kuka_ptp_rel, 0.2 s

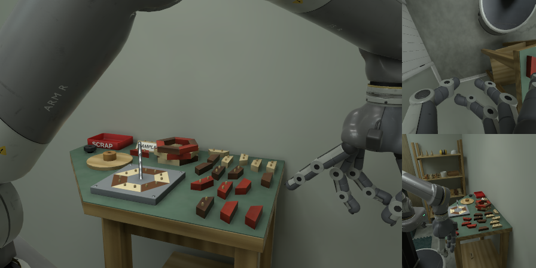R joints 67 36 45 79 -51 90 -138, 538 -375 90, 0 0 -100, 0 100 0, 32, tips 0 -33 176, 30 126 155, 0 22 178, -30 -20 159. Torso joints 629. Camera -17 -446 336, 76 60 -25, 62 -78 1

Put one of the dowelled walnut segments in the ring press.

PTP_REL {A1 0.10, A2 -0.08, A3 0.05, A4 -0.15, A5 -0.04, A6 0.25, A7 -0.24}
GRIP(32.4)
SET_ring({ring_x 0.0, ring_y -1.6, ring_z -2.4})
SET_torso({t1 -18.1})
